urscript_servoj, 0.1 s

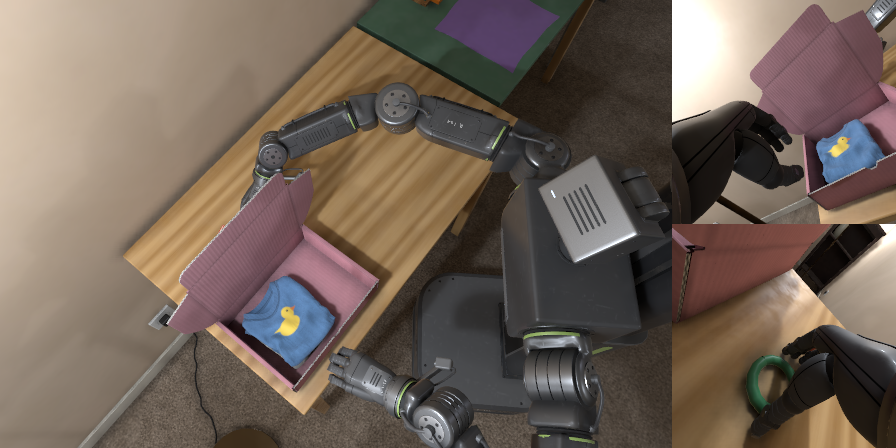R joints 92 27 -113 50 137 -49 -56, 669 -162 12, 0 0 -100, 49 87 0, 81, tips 12 -9 104, 18 84 106, 3 88 105, -11 87 103, -23 85 87. L joints 138 86 -113 143 73 -52 43, 424 210 241, 38 -18 -91, -82 38 -42, 27, tips 13 -20 105, 18 -59 105, 3 -59 105, -11 -60 102, -23 -60 92. Torso joints 562. Base. Camera 406 318 1116, 7 -39 -92, -100 -8 -4
servoj([1.6075, 0.4709, -1.9749, 0.8733, 2.3970, -0.8528, -0.9773]) # right
rq_move(0) # right
set_thumb([0.012, -0.009, 0.104]) # right
set_index([0.018, 0.084, 0.106]) # right
set_middle([0.003, 0.088, 0.105]) # right
set_ring([-0.011, 0.087, 0.103]) # right
set_little([-0.023, 0.085, 0.087]) # right
servoj([2.4003, 1.5090, -1.9641, 2.4986, 1.2786, -0.9063, 0.7562]) # left
rq_move(171) # left
set_thumb([0.013, -0.020, 0.105]) # left
set_index([0.018, -0.059, 0.105]) # left
set_middle([0.003, -0.059, 0.105]) # left
set_ring([-0.011, -0.060, 0.102]) # left
set_little([-0.023, -0.060, 0.092]) # left
set_torso([0.562])
set_base([0.000, 0.000, 0.0000])

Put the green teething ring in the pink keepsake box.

servoj([1.6062, 0.4731, -1.9746, 0.8756, 2.3963, -0.8513, -0.9779]) # right
rq_move(23) # right
set_thumb([0.012, -0.005, 0.105]) # right
set_index([0.018, 0.082, 0.106]) # right
set_middle([0.003, 0.084, 0.105]) # right
set_ring([-0.011, 0.085, 0.103]) # right
set_little([-0.023, 0.084, 0.088]) # right
set_index([0.018, -0.059, 0.106]) # left
set_ring([-0.011, -0.059, 0.102]) # left
set_base([0.000, 0.000, 0.0001])
